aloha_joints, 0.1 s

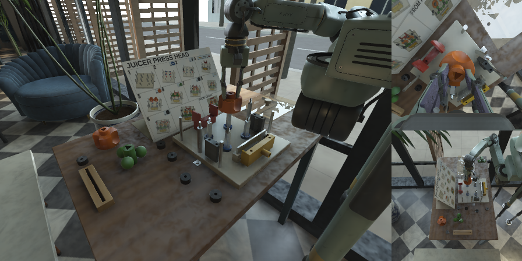R joints 82 108 -64 131 -59 96 -81, 530 -53 169, 0 0 -100, -69 -72 0, 34. Torso joints 611. Base. Camera 131 457 422, 64 -55 -54, -66 -75 -1
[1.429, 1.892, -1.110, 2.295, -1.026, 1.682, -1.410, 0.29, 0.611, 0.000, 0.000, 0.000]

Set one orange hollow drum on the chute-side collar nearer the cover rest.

[1.429, 1.880, -1.131, 2.311, -1.048, 1.669, -1.405, 0.21, 0.611, 0.000, 0.000, 0.000]
